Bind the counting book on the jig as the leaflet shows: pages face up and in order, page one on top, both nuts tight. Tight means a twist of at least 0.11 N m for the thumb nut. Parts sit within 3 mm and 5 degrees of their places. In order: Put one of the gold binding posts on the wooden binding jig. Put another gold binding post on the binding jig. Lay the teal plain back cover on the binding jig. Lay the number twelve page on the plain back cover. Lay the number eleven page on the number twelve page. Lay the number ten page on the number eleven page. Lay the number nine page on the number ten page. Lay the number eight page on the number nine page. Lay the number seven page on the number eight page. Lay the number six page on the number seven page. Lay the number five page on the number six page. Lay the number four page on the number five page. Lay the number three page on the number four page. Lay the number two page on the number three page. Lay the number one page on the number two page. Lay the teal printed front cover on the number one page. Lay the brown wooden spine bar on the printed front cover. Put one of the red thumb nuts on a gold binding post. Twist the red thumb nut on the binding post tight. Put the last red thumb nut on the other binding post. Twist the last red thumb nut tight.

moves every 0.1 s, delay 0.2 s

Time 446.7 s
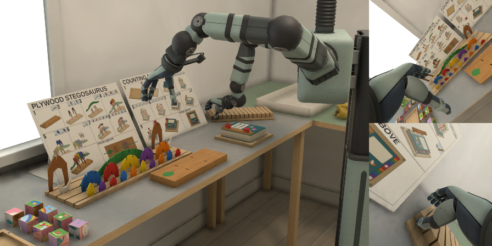C517 R533662822469585543449447568050t513507605i518570605m504570605r490572602e573567776 L482591609500600500579500439081t513510603i518411604m503411605r489410602e564538566

Rt499504500
Rt499502500
R501499500t499501500
Rt499500500
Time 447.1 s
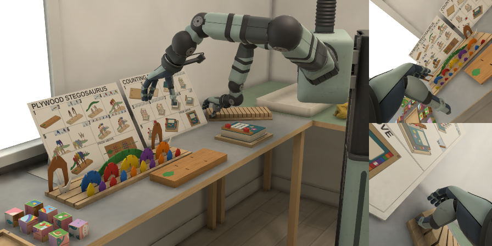C517 R530662827468585542448447567047t513511604i518570605m504570605r490572602e572568775 L482591609500600500579500439081t513510603i518411604m503411605r489410602e564538566

hold
R502500500t499499500
R502500501t500498500
Rt500497500
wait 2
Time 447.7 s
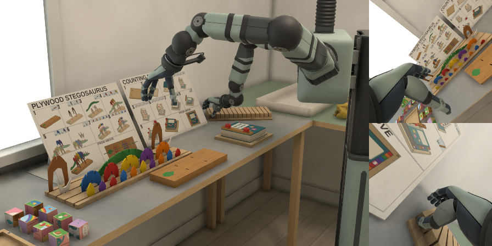C517 R530662827468585542448447567047t513510604i518570605m504570605r490572602e572568775 L482591609500600500579500439081t513510603i518411604m503411605r489410602e564538566

hold
R507499502500499500500
R511498504
R507498508500499501500
R502499514
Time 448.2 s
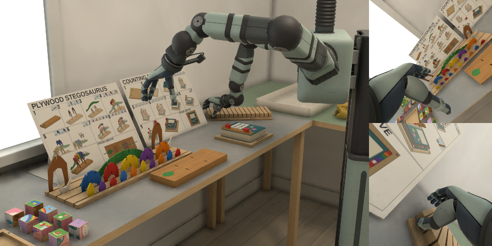C517 R530662827468585542448447567049t513508604i518570605m504570605r490572602e572568775 L482591609500600500579500439081t513510603i518411604m503411605r489410602e564538566

R498500518500498500500
R495501521t497503501
R494501523501497500500t496503501
R495500525501497500500t496504500
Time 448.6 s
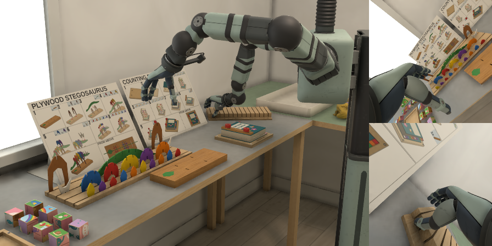C517 R532662831467585542447447566052t515506604i518570605m504570605r490572602e572569775 L482591608500600500579500439081t513510603i518411604m503411605r489410602e564538566

R496500524500497500500t496504500
R496499524500497500500t497504500
R497499522500497500500
R498500521
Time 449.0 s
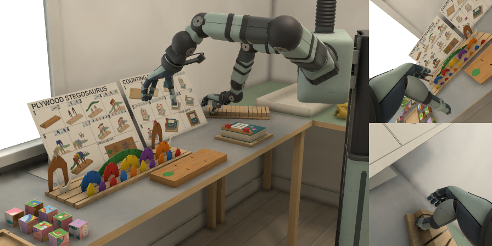C517 R529662842465585540444447564051t513506605i518570605m504570605r490572602e573574776 L482591609500600500579500439081t513510603i518411604m503411605r489410602e564538566

R499499518501498500500t498504499
R500498513
R500496505t498504499
R500490498500500501500
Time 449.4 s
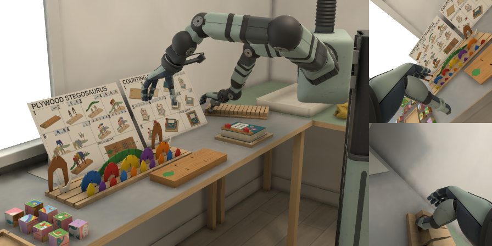C517 R528662850464585539442447562050t513507605i518570605m504570605r490572602e576580778 L482591609500600500579500439081t513510603i518411604m503411605r489410602e564538566

R499482495
R499476495t499500500
R500479497t501498501
R501485499t502497501
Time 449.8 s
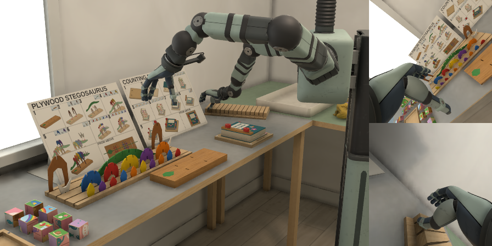C517 R527658851463584539442446561047t511511604i518570605m504570605r490572602e576576778 L482591609500600500579500439081t513510603i518411604m503411605r489410602e564538566

R501492500
Rt501499500
hold
hold
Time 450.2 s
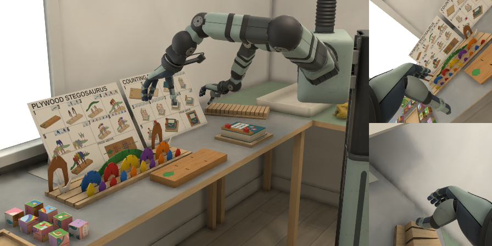C517 R527651851463584539442447561049t512508605i518570605m504570605r490572602e575569778 L482591609500600500579500439081t513510603i518411604m503411605r489410602e564538566

hold
R501499499
R500499499
R500499499
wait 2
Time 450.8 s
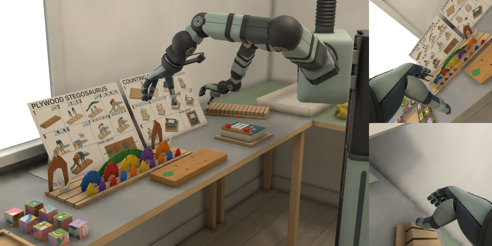C517 R527651851463584539442446561050t512508605i518570605m504570605r490572602e574569777 L482591609500600500579500439081t513510603i518411604m503411605r489410602e564538566

R508499499497503499500t500498500i500502500m500502500r500501500
R515498499495508499500t500495500i500506500m500506500r500505500
R522497500493512499500t500491500i500509500m500509500r500508500
R526497501491514499500t500490500i500510500m500510500r500510500
R528498500490515498500t500489500i500509500m500511500r500510500
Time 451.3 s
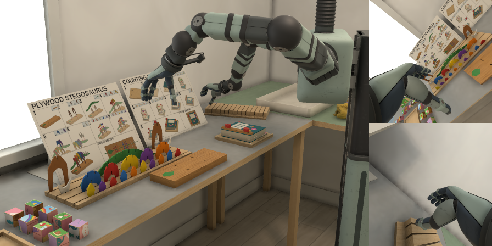C517 R530651850466586538445449566054t512506605i518573605m504572605r490573602e575566778 L482591609500600500579500439081t513510603i518411604m503411605r489410602e564538566

R528498500490515498500t500490498i500510498m500511499r500508500
R527498500490515498500t500489497i500510497m500511498r500511498
R528498501490515498500t500489495i500511495m500511496r500512496
R528499501490514498500t500489494i500511494m500511494r500509495e507488503
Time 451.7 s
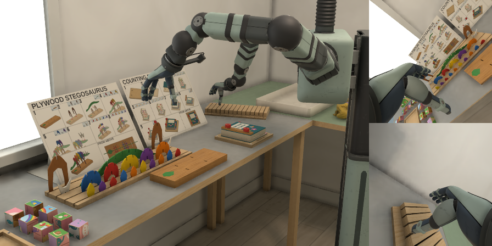C517 R540651850474591532458460581077t512495604i518584605m504584606r490585602e579558780 L482591609500600500579500439081t513510603i518411604m503411605r489410602e564538566

R528500501490515498500t501489493i500511493m500511493r500511493
R528501501490515498500t499489493i500511492m500510493r500512492
R528502501490515498500t500489492i500511491m500510492r500508494
R528502501491515498500t500493494m500507494r500507494
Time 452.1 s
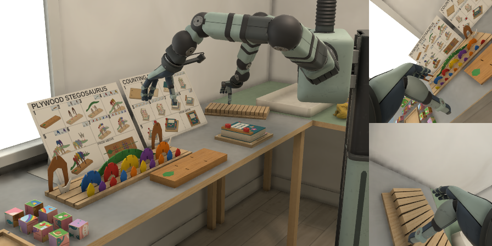C517 R553651850483596522477474594081t512481599i518598600m503598600r490597598e583552782 L482591609500600500579500439081t513510603i518411604m503411605r489410602e564538566

R529503501491515498500r500505496
R529505501490515498500t500499498
R528505501490515499500
R528505501490515499500
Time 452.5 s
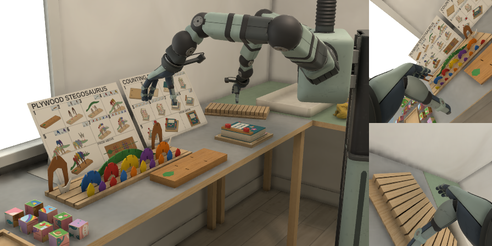C517 R565652850489599511500489599081t513469590i518610590m503610592r490609590e588549785 L482591609500600500579500439081t513510603i518411604m503411605r489410602e564538566

R528506501490515498500
R528506501491514498500
R527506501491514498500
R523505501492512498500
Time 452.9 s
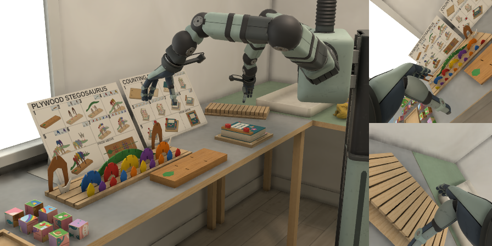C517 R579656850492600496526506596081t513469589i518610589m503610591r489611588e593550789 L482591609500600500579500439081t513510603i518411604m503411605r489410602e564538566

R516503501495508499500
R508501500498504500500
R503499499499501500500
hold
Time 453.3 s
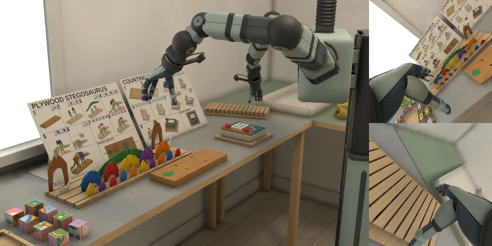C517 R588658850493599486541516590081t513469589i518610589m503610591r489611588e597552791 L482591609500600500579500439081t513510603i518411604m503411605r489410602e564538566

hold
hold
R502509498
R504519496
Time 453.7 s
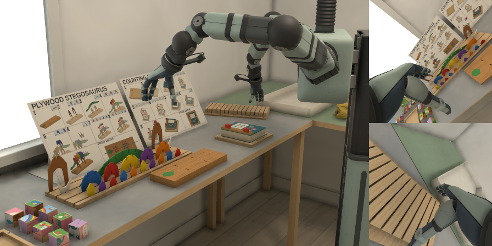C517 R589658850492599485543517589081t513469589i518610589m503610591r489611588e597552791 L482591609500600500579500439081t513510603i518411604m503411605r489410602e564538566

R503521497
R501517497
R500510496
R499503493
